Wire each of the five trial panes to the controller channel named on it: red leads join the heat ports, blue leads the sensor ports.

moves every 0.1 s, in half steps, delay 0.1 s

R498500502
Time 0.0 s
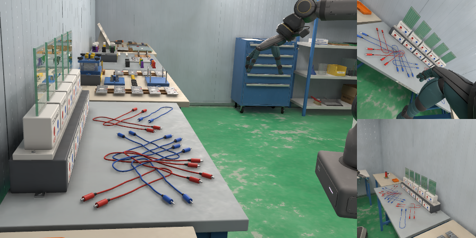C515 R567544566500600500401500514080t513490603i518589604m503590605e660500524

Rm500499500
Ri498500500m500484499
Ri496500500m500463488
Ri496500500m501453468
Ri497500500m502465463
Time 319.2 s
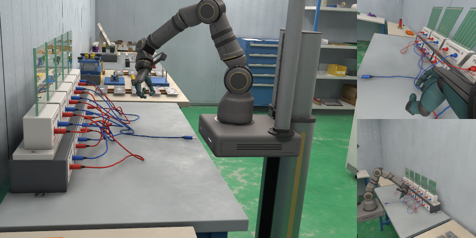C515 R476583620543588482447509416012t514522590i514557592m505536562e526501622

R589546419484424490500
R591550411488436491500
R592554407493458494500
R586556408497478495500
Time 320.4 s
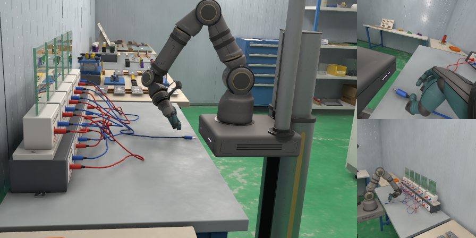C515 R505602590554584499498500400012t514522590i514557592m505536562e524502614

hold
R512508501
R524520501
R533536501500502498500
R533548501
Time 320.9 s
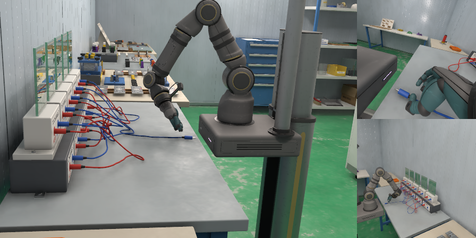C515 R508605590554584499498500400012t514522590i514557592m505536562e523502614

R522546501
R514536501
R504522501
hold
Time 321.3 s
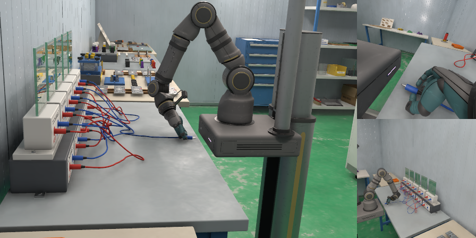C515 R511611590555584499497500400012t514522590i514557592m505536562e520504614

hold
Rt500503500i500497500
Rt501505500i501495500
hold
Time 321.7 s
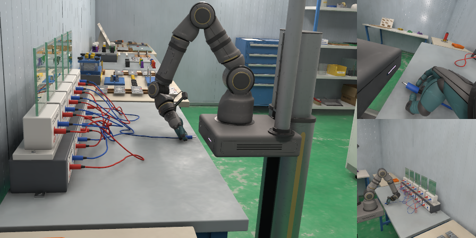C515 R511612590555584498497500400010t514523590i514556592m505536562e519505614

Ri500495500
Ri500495500
Rt500501500i501495500
Rt500502500i500499500
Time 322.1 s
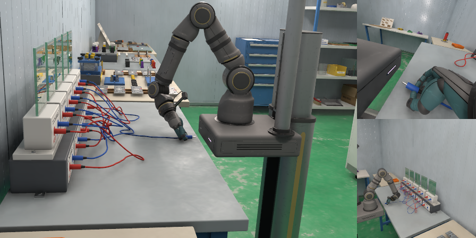C515 R511612590555584498497500400004t515527590i515550592m505536562e519505614

Rt500500499i500498499
Rt500504498i501495497m500500498
Rt501508496i502491495m500500497
Rt500505497i501495497
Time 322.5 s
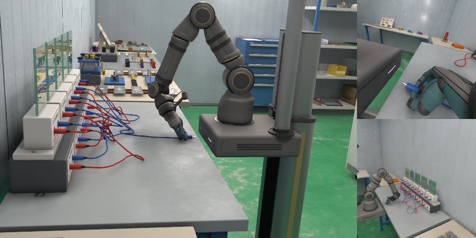C515 R511612590555584499497500400002t515527590i516548591m505536560e519505614

Rt500505498i500495498m500500497
Rt500504499i500497499
Rm500500497
hold
Rm500500497
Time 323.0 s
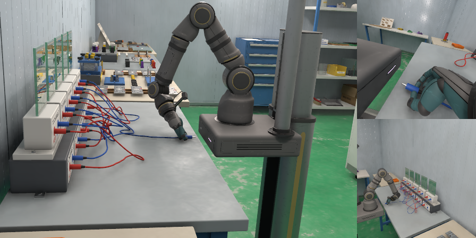C515 R511612590555584499497500400002t515527590i515548591m505537556e519505614

hold
hold
Rm500501499
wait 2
R493490503t501506497i501494497
R486480509t501507497m500500499
R465466527t501508497i501493497
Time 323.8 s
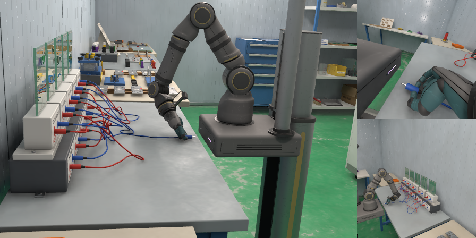C515 R510612590555584499497500400003t515527590i515548591m505537553e519505614

R445456545500502500500
R425452563502512500500
R415454572503526503500
R419462570509550504500t502508496i502492496
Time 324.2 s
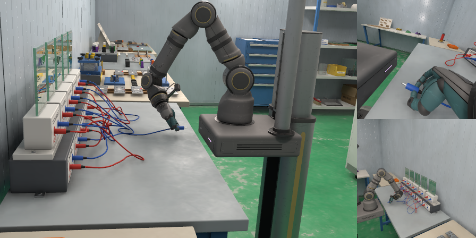C515 R501605597554584497494501400002t515528590i515548591m505537553e520504616

R431468563515568505500t501507497i501493497
R446476552521580507500
R453480545525586506500
R459482540528588502500
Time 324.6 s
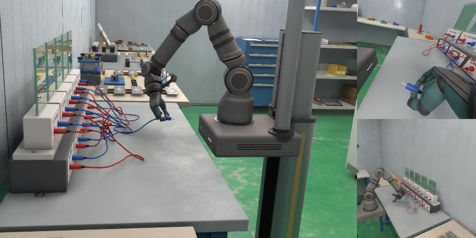C515 R489600608547587484452510413002t515528590i515548592m505537553e526500620

R459484538529588498500
R461484537530588494500
R461486537528588492500
R464486535527588489500
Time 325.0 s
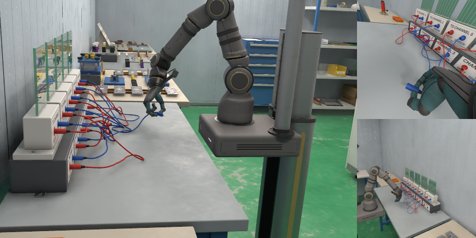C515 R483597613540589478421522443002t515528590i515548592m505537553e534497620

R464486535523588489500
R466488534519590486500
R466488534516590485500
R466488534511592486500
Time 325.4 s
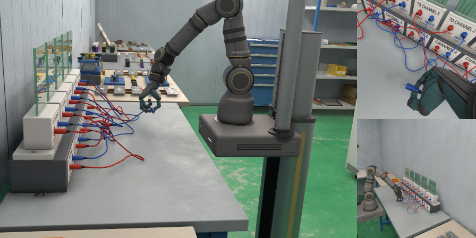C515 R478595619534589471406533491002t515528590i515548592m505537553e542495619

R466488534509592488500t502508497i502492496
R468490532506594489500t502510496i502490495
R470490532504594491500t502512494i502489493
R470490532501594494500t502513493i502488492
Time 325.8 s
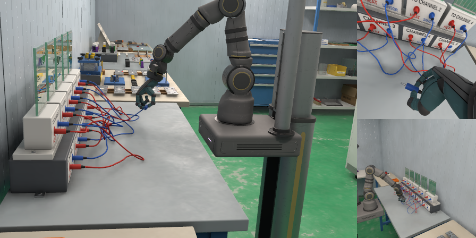C515 R472594623522589460417539540002t515528590i516548592m505537553e545495618

R472490533501594496500t502515492i502486491
R473490531500594500500t503516491i502485490
R475490529502594502500
R476490527505594507500
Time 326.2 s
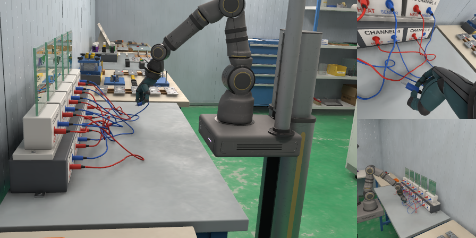C515 R467592628501589454448540576001t515528590i515547591m505537553e545495617

R476492527507594508500
R476492527510594510500
R476492525512594511500
R476492524515594514500
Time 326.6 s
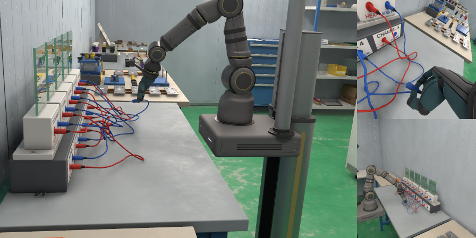C515 R463591633476590463492536593001t516528590i515547591m505537553e543495616

R476492524520592512500
R477492522522592511500e443520459
R477492522525590507500
R475492519528588504500
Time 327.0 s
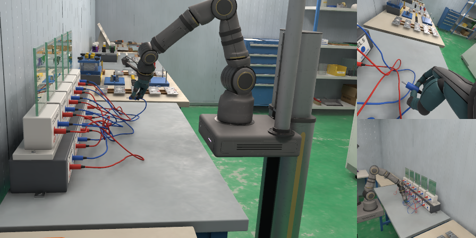C515 R459590638458590490538527588001t516528590i515547591m505537553e536497612

R475492519531588501500
R475494519531588497500
R475496519530586494500t501514493i503487492
R477496522526586491500t501511495i503489494
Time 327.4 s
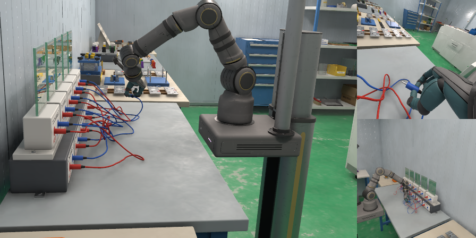C515 R455588642462589526577514563001t516528590i515547591m505537553e523504604

R478498526525586489500i502490494e396606471
R480498528519586488500t500506497i501493496e398624478
R481498531515578489500t501508496i502492495e406632490
R485498540508554492500t501510495i502490494e433602508
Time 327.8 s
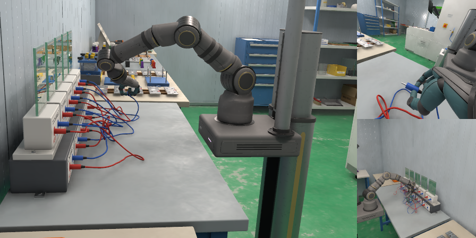C515 R452588647487585551598503520002t515528590i515548592m505537553e506519599

R491500551t501512494i502489493
R496500565t502514493i502487492
R497500569500502500500t501510496i499491495m500501500
R499498571t502507497i500493496
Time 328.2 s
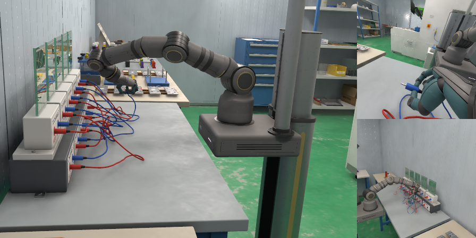C515 R451588656499584554600499502001t515528590i516547591m505537553e497532601

R497498571i501493497
R499498571
R499500571
R499500569
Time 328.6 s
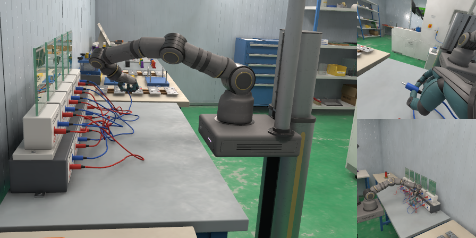C515 R451588667499584554600500502002t516528590i515548592m505538553e495534607

R499498569
R499498569
R499498571
R499500571
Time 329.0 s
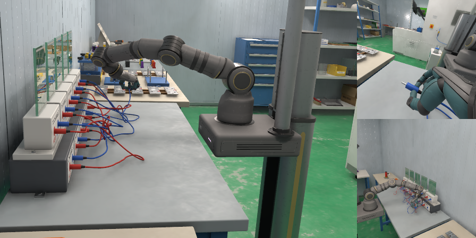C515 R451587680499584554600500502002t516528590i515548592m505538553e493538616

R498500565
R498500536
R499500504
R501500488
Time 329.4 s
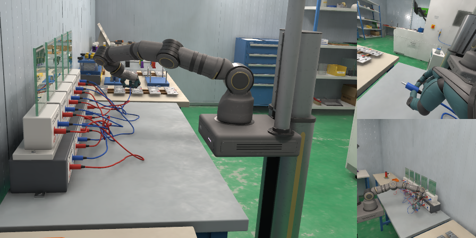C515 R451588687499584554600500502002t516528590i515548592m505538553e493541622

R501498488
hold
hold
hold
R500496500500492500500
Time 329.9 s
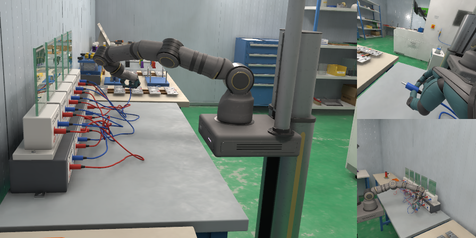C515 R451587686499584554600500502002t516528590i515548592m505538553e493540620

R498492500500482500500
R497488495500462500500
R493486492500444500500
R488492487498426500500
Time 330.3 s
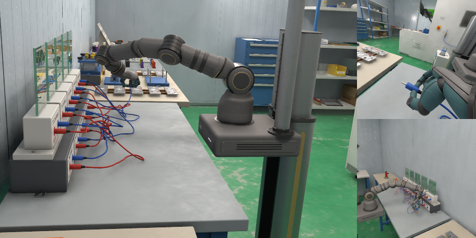C515 R450586685492584554599500514002t516528590i515548592m505538553e494536617

R485498484498414500500t500508497i502492495
R480506481497406497500t500510496i502490494
R476512480497404497500t500511495i502489493
R472518480497402497500t501513494i502487492
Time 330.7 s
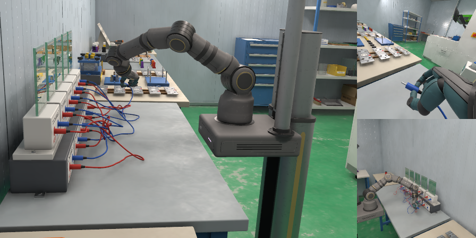C515 R446586683469585543581500558002t515528590i516548592m505538553e501524605

R468522479497402497500t502514493i503486491
R462528475498402498500t502516492i501485490
R457532474499402496500
R447538470499404496500
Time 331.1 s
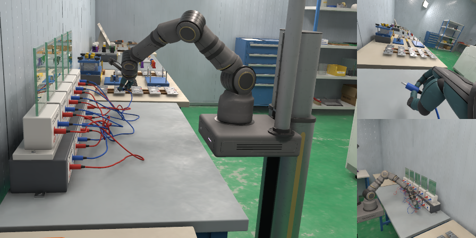C515 R441590678453586520539500592002t515528590i516547591m505538553e509515602

R436542466499408496500
R423550461499430496500
R413554459499456496500
R416550463
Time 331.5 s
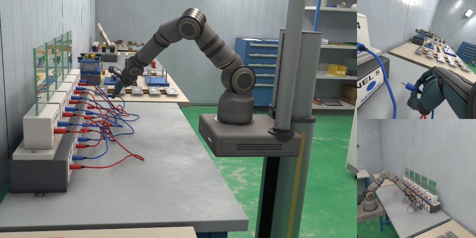C515 R430597672452588497492499600002t515528590i516547591m505538553e510513608

R426538474
R450524485t502517491i503484490
R469512493500500500500t502515492i503486491
Rt501511495i502489494
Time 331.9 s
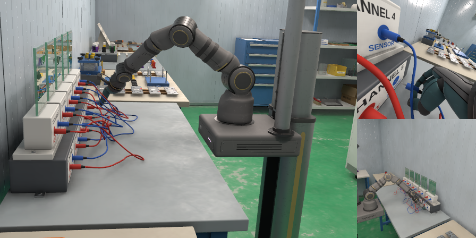C515 R419603667453588494487500599001t515528590i516547591m505538553e503520611

Rt501508497i502492496
hold
hold
hold
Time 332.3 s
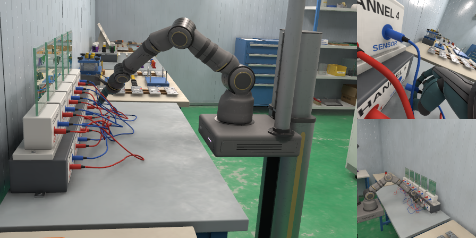C515 R418604667454588494487500599002t514528591i517547592m505538553e502521611

hold
hold
hold
hold
R500500500500508500500
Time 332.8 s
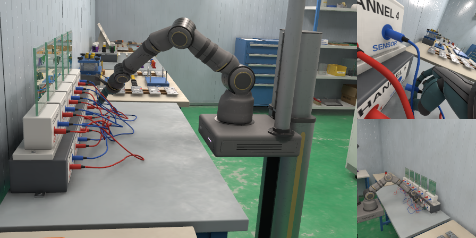C515 R418604667454588494487500599002t514528591i518547592m505538553e502521611

R500500498500518500500e496508491
R498500498500526502500
R498498498500526502500
R494500499500520502500
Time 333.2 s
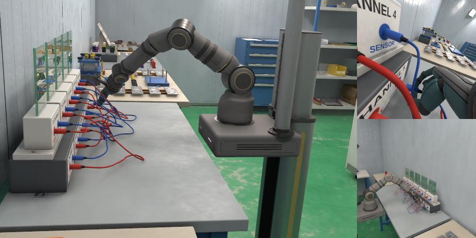C515 R418604667453588499498500600002t514528591i518547592m505538553e501523609

R492500500
R488500499500504500500
R486500499
R488500499
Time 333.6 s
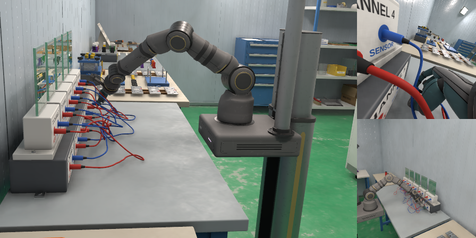C515 R417604667452588501503500600002t514528591i518547592m505538553e501524608

R490500500
hold
Rt502509496i500491495
Rt502511495i500489494
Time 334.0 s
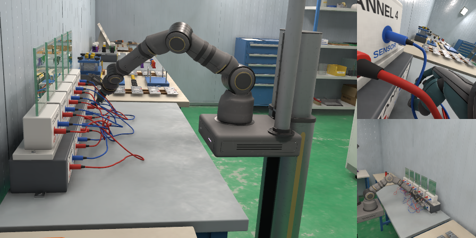C515 R415604667453588501503500600002t514528590i518547592m505538553e500525609

Rt502513494i500488493
Rt503514492i501486491
Rt504516491i503485490
R498500500496500499500t504519489i504483488
